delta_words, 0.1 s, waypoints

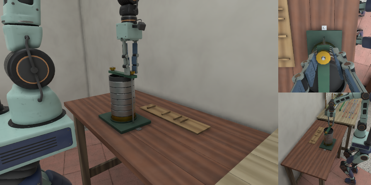R -37 104 735, 0 100 0, -62 0 -79, 37. Base. Camera 373, -1 27 96, 100 2 0

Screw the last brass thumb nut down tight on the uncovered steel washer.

R right 1 up 1 ccw 27 B499500500
